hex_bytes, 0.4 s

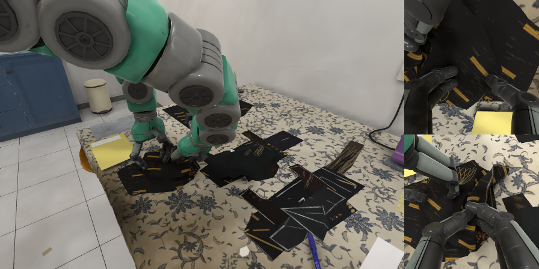R -59 395 519, -36 79 50, 88 10 46, 0, tips 0 -5 144, 12 -2 145, -12 5 148. L -150 412 530, 2 100 1, -79 2 -61, 44, tips 0 31 145, 12 -30 146, -12 -30 147. Camera 1180, -1 52 86, 100 1 0

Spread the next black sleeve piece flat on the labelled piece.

819799841800800800FFF8008008008008008008008008008008008007DE7F8800A568008008008008008008008067F2
